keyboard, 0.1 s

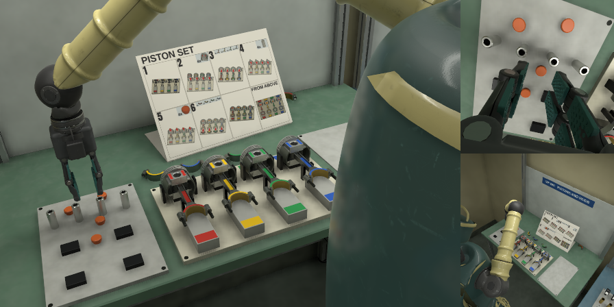R -344 569 817, 1 100 -2, 92 -1 38, 36. Base. Camera 675, -3 52 85, 100 5 0

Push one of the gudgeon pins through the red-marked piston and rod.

> a21 f2 s3
